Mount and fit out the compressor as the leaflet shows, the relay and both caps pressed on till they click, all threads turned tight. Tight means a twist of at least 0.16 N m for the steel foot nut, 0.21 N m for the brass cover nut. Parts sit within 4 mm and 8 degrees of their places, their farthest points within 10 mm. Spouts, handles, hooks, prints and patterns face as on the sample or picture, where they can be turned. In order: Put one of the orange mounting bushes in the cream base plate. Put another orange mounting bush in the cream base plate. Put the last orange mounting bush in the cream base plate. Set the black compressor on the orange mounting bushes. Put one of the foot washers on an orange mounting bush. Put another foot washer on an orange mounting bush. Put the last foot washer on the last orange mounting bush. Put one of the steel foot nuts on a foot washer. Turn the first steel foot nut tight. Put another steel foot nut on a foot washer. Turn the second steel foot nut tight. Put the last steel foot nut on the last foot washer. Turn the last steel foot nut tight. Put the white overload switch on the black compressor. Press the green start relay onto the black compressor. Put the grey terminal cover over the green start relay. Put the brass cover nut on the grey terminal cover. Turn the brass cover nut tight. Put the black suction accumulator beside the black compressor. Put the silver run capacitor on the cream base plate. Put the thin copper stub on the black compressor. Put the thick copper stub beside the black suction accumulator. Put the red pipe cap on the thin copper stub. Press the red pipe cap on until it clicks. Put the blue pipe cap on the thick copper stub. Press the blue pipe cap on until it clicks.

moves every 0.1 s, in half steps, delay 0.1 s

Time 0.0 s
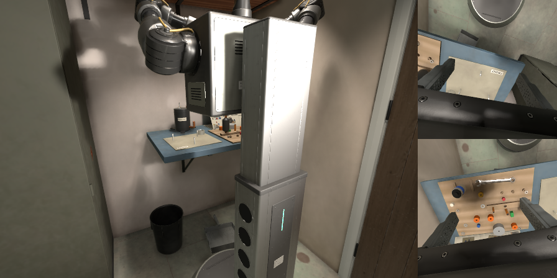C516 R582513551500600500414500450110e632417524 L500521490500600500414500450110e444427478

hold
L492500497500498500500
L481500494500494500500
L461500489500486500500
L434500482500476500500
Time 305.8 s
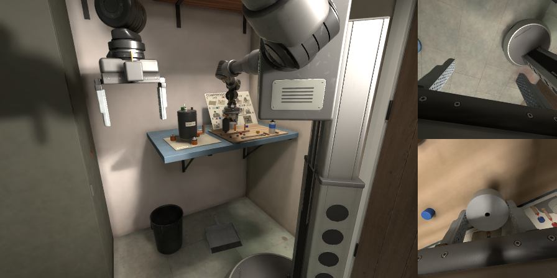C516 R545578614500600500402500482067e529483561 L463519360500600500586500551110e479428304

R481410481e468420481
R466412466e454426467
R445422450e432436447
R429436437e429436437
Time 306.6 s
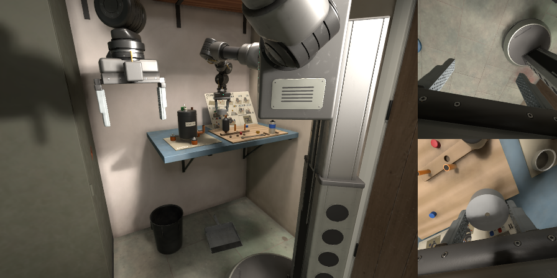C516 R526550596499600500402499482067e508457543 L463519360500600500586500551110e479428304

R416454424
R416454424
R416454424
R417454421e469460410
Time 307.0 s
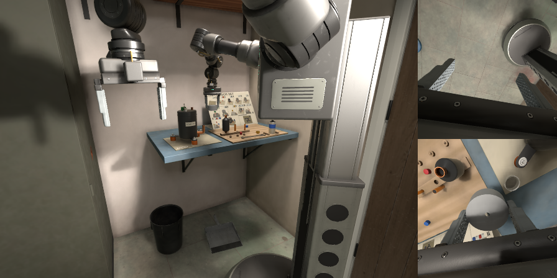C516 R509540581500600500402500482067e496449524 L463519360500600500586500551110e479428304

R415452422e477458413
R417452421e484460416
R416452424
R417454426
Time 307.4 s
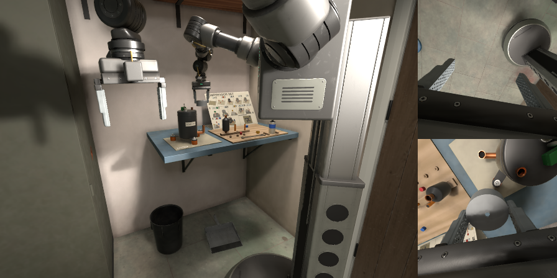C516 R490529563500600500402500482067e491441506 L463519360500600500586500551110e479428304

R420456427e505458435
R426460430e510456445
R437466443e509468457
R450476456
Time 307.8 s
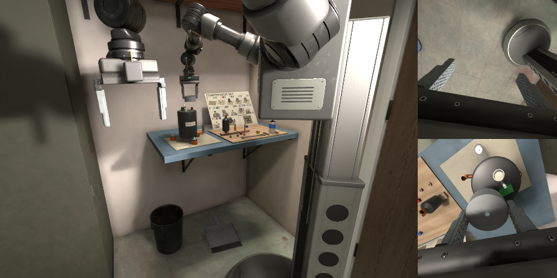C516 R474521548500600500402500482067e491433492 L463519360500600500586500551110e479428304

R464496469
R476514479
R487524489
R495520496
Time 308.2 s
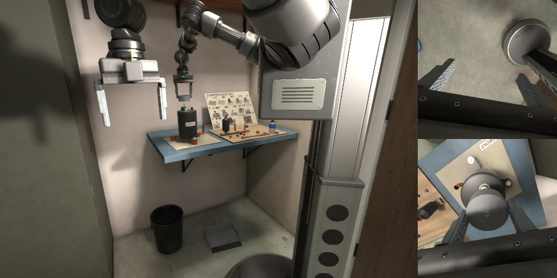C516 R467521542500600500402500482067e491433487 L463519360500600500586500551110e479428304

R500512500
hold
hold
hold
R500506500
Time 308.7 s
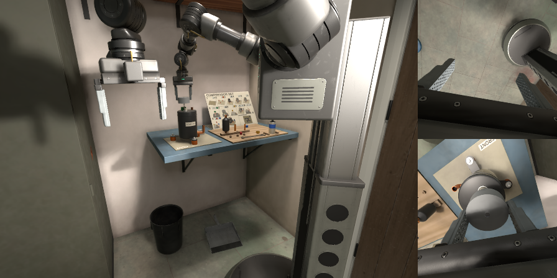C516 R467523542500600500402500482067e490434487 L463519360500600500586500551110e479428304

R502512499
R502518499
R502518499
R500518500
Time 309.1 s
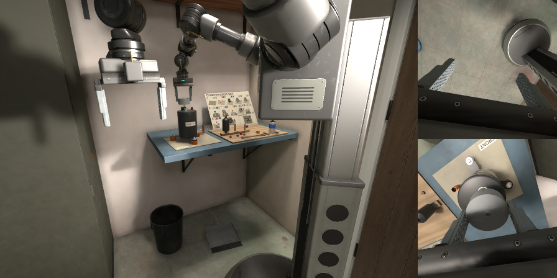C516 R467525542500600500402500482067e489436487 L463519360500600500586500551110e479428304

R499518498
R500518500
R502518499
R500520500
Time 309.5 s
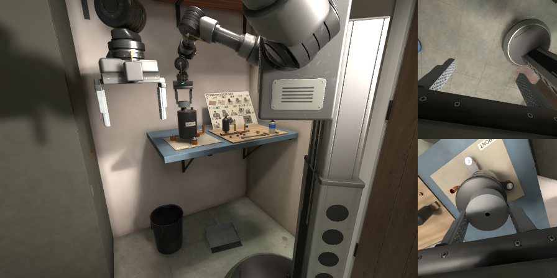C516 R467529542500600500402500482067e488438487 L463519360500600500586500551110e479428304

R500522500
R500520500
R500518500
hold
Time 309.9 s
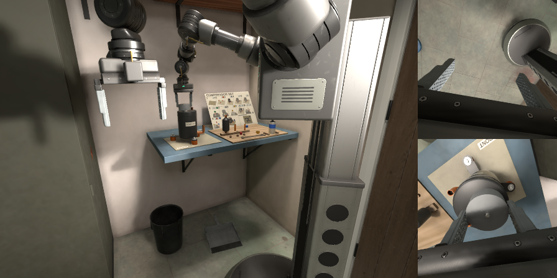C516 R467533542500600500402500482067e487441487 L463519360500600500586500551110e479428304

hold
hold
R502500499500500500508
hold
hold
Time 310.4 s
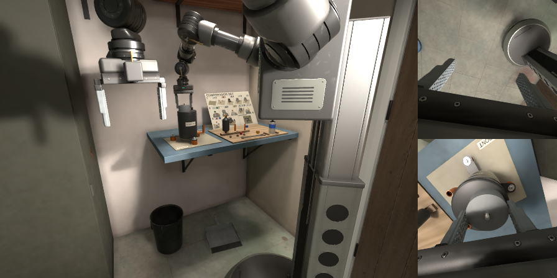C516 R467535542500600500402500482067e487442487 L463519360500600500586500551110e479428304

hold
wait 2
R500488500
R501472502
R505448502500502500500e515462499
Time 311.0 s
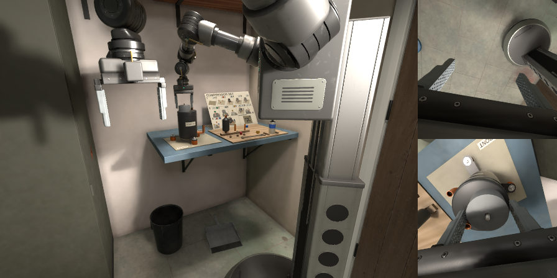C516 R467535541500600500402500482075e487442487 L463519360500600500586500551110e479428304

R513434503500504500497e521452498
R528440506500506500500e521456496
R546460510500510500497e517468498
R566488515499516498500
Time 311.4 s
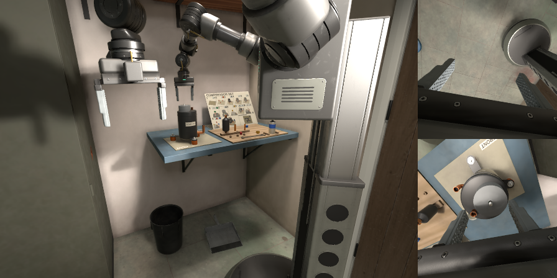C516 R469523542499600500401499485072e490434486 L463519360500600500586500551110e479428304

R587514520499522498497
R603534526500526500500
R610544526500528500497
R615546526499530498500e499514546
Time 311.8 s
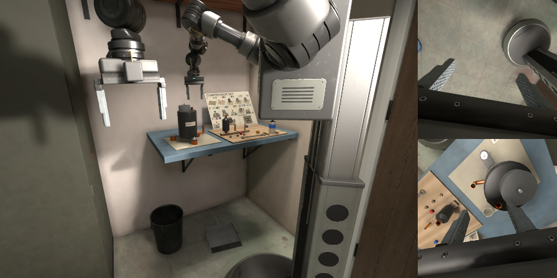C516 R486524546499600500400499499067e491432488 L463519360500600500586500551110e479428304

R618548527499530498497e502518560
R616548528500530500500e504522570
R616550528502530499497e511524578
R615548526501530497500
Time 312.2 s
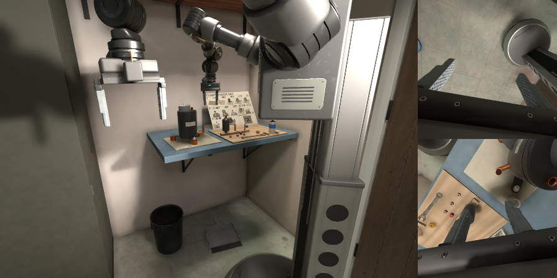C516 R506532551499600500401499517061e491436500 L463519360500600501586500551110e479428304

R615548526499528498497
R615546526500528500500
R616548528500530500497
R615548526500530500500
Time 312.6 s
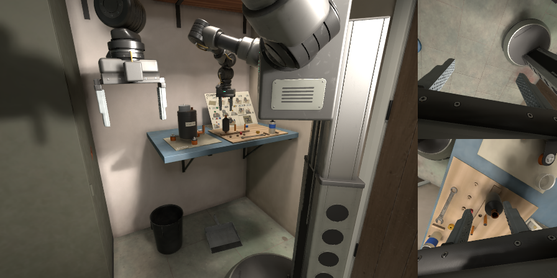C516 R532544557500600500408500539055e496442520 L463519360500600501586500551110e479428304

R615548526500530500497
R615548526502528499500e574538604
R615546526501528497497
R615546526499528498500
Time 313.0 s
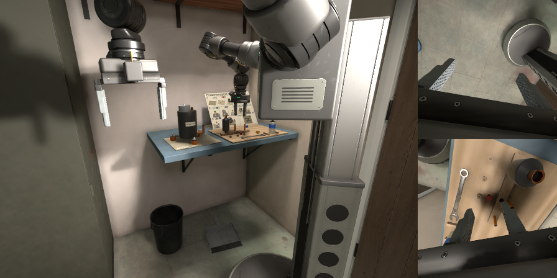C516 R556553563499600500418500557049e509451542 L463519360500600501586500551110e479428304

R610548526500528500497
R594552521500524500500
R576556517500520500497
R550560510502514499500
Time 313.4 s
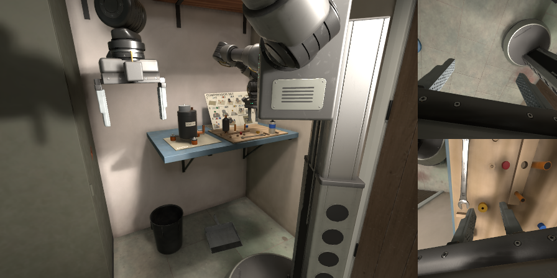C516 R578564568500600499430500572043e528460559 L463519360500600501586500551110e479428304

R526558507502508499500
R510546502
R503530501
hold
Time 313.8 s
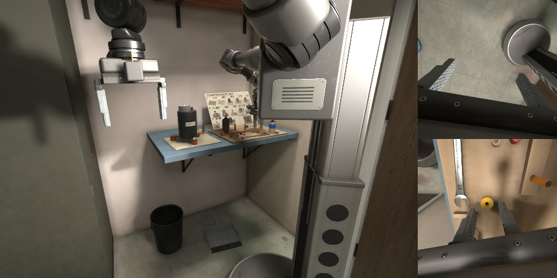C516 R585575569500600500436500576040e536469564 L463519360500600501586500551110e479428304

R500504500500500500497
hold
hold
hold
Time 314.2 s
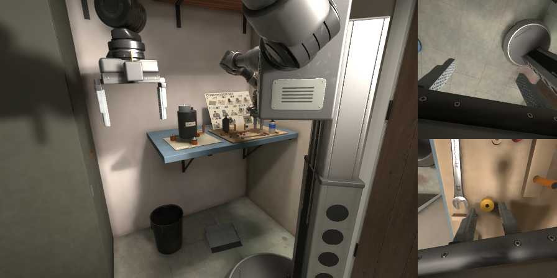C516 R585577569500600500435500576037e537470565 L463519360500600500586500551110e479428304

hold
hold
R499506498
R499514498
R499524498
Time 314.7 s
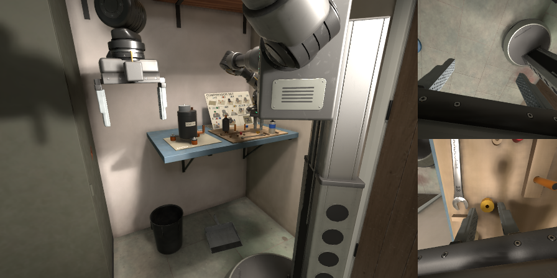C516 R585578569500600500435500576037e537470565 L463519360500600500586500551110e479428304

R500530500
R500526500
R500518500
hold
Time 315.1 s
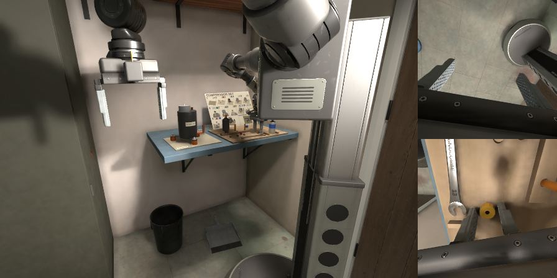C516 R585583569500600500436500576037e538474565 L463519360500600500586500551110e479428304

R499502498
hold
R500500500500500500463
hold
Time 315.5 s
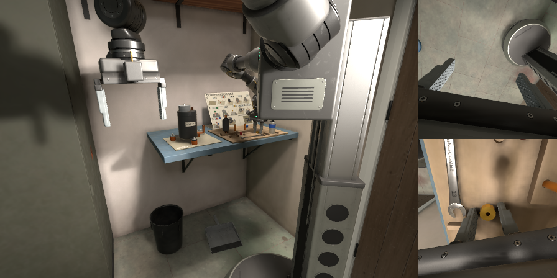C516 R585584569500600500435500576037e538475565 L463519360500600500586500551110e479428304

hold
hold
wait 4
R500488500
R499472498
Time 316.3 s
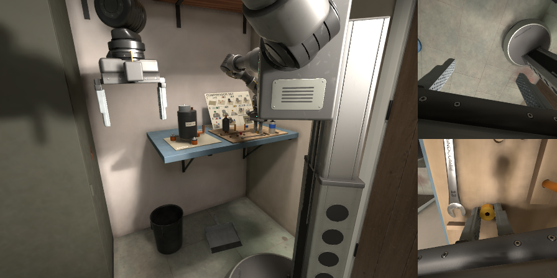C516 R585584569500600500435500576025e538475565 L463519360500600500586500551110e479428304

R496446497500498500500
R491422496500494500500
R474412493500488500500e465436475
R452414489500478500500
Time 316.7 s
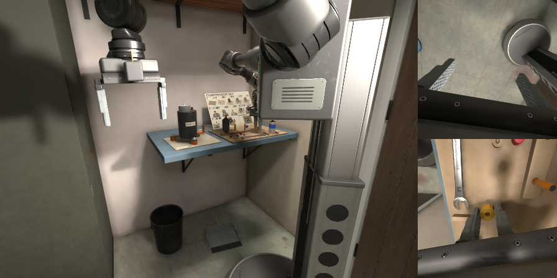C516 R584574569500600500434500575025e535468564 L463519360500600500586500551110e479428304

R426426484500466500500
R408440478500458500500
R392450474500450500500
R388456475500448500500
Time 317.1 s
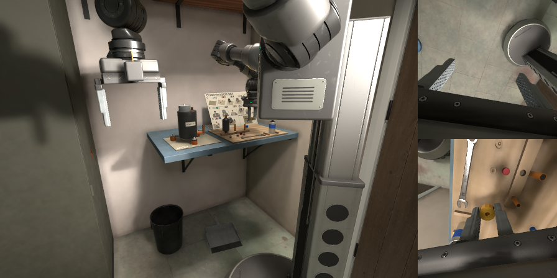C516 R570559566500600500420500559025e520456553 L463519360500600500586500551110e479428304

R385456474500446500500
R387458473498448501500
R387458473498446501500e437458395
R388458475500446500500e448460394
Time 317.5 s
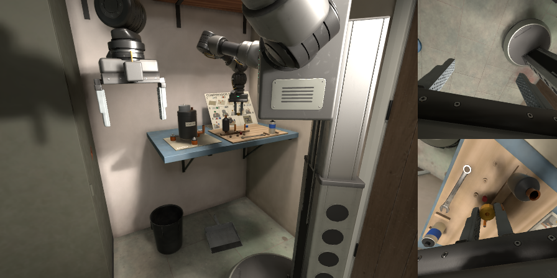C516 R547550560500600500403500526025e503448533 L463519360500600500586500551110e479428304

R388456475500446500500
R387456473500448500500
R385456474498448501500
R385458474498448501500
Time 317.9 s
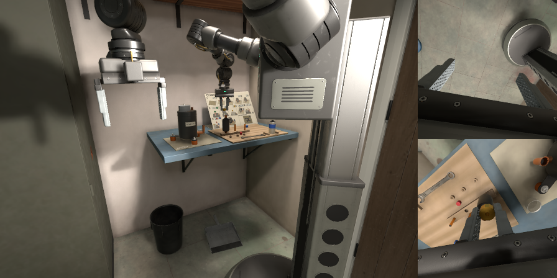C516 R527542556500600500400500493025e493441511 L463519360500600500586500551110e479428304

R388458475500446500500
R385458474501446502500e493478429
R387456473501448502500e499478442
R388458475499448503500e501484454
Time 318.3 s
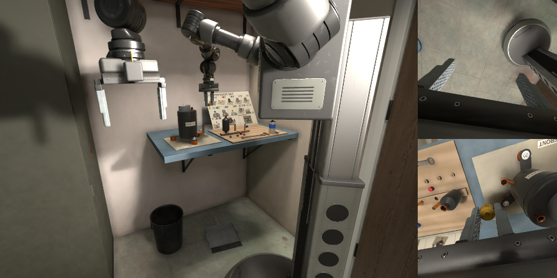C516 R501532550501600500412501452025e490437494 L463519360500600500586500551110e479428304

R393460476500448500500e500490466
R399462478500452500500
R414468481500460500500
R431478484499468503500
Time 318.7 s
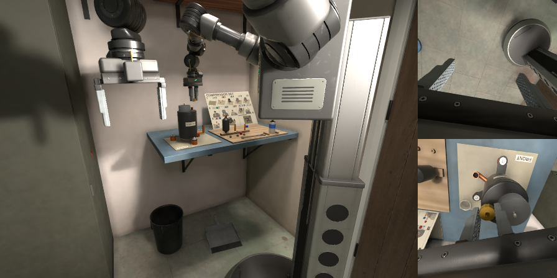C516 R479524544501600500435501424025e490435486 L463519360500600500586500551110e479428304

R452498489499476503500
R467514492499484503500
R485524497
R493522499500498500500
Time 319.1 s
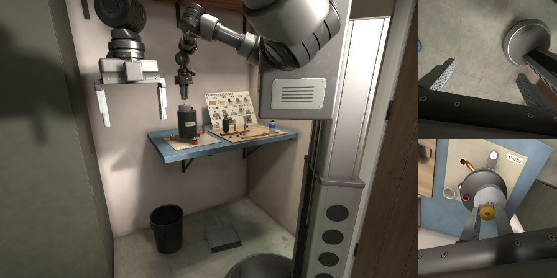C516 R468523542500600500450500414025e489436486 L463519360500600500586500551110e479428304

hold
hold
R502500499
hold
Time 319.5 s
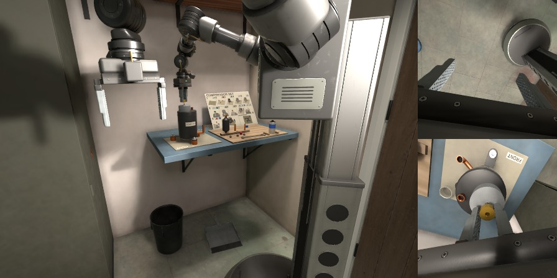C516 R467526542500600500450500413025e488438486 L463519360500600500586500551110e479428304

hold
R503504501
R503508501
R502512499
